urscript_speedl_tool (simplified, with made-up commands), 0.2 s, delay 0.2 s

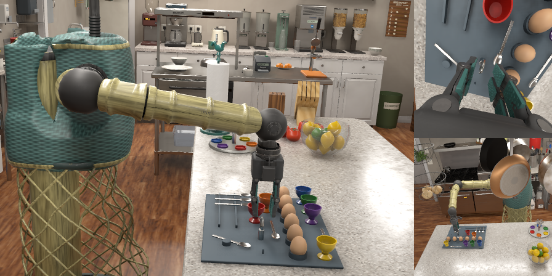R 176 561 1288, 0 100 0, 100 0 -1, 34. Base. Camera 665, 1 28 96, 100 -4 0

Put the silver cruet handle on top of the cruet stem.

speedl(in_tool([0.000, -0.004, 0.108, 0.00, 0.00, 0.00]), a=5)
rq_move(177)
set_base([0.000, 0.000, 0.00])
